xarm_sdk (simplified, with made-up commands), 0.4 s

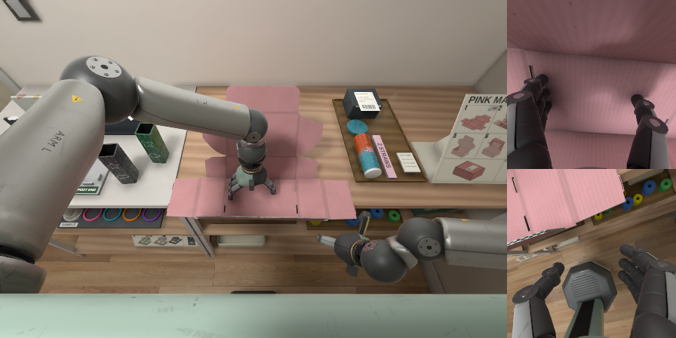R 316 -247 892, 41 0 -91, -25 -96 -11, 85, tips 0 -52 145, 23 50 146, 0 50 147, -23 50 147. L 495 4 878, 0 0 -100, -1 -100 0, 126, tips 0 72 145, 23 -71 146, 0 -72 146, -23 -72 146. Base. Head 0 56. Camera 122 -3 1563, 56 0 -83, 0 -100 0
right.set_servo_cartesian([315.8, -246.8, 892.4, -173.1, -23.1, -17.2])
right.set_gripper_position(570)
right.move_thumb(0.0, -52.0, 144.9)
right.move_index(23.0, 50.3, 146.4)
right.move_middle(0.0, 50.2, 146.7)
right.move_ring(-23.0, 49.9, 146.8)
left.set_servo_cartesian([494.7, 3.9, 877.8, -179.9, -0.3, -0.3])
left.set_gripper_position(850)
left.move_thumb(0.0, 72.4, 144.7)
left.move_index(23.0, -71.4, 146.4)
left.move_middle(0.0, -71.7, 146.4)
left.move_ring(-23.0, -71.8, 146.3)
base.move(0.0, 0.0, 0.0)
head.move(0.0, 55.9)

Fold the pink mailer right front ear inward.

right.set_servo_cartesian([368.7, -256.5, 894.2, -173.4, -22.1, -14.3])
right.set_gripper_position(574)
right.move_thumb(0.0, -52.4, 144.8)
right.move_index(23.0, 50.6, 146.4)
right.move_middle(0.0, 50.5, 146.7)
right.move_ring(-23.0, 50.2, 146.8)
left.set_servo_cartesian([493.6, 5.9, 868.3, -180.4, 0.0, -0.7])
left.set_gripper_position(835)
left.move_thumb(0.0, 70.5, 145.7)
left.move_index(23.0, -70.1, 146.9)
left.move_middle(0.0, -69.6, 146.7)
left.move_ring(-23.0, -69.7, 146.5)
base.move(0.1, 0.0, 0.0)
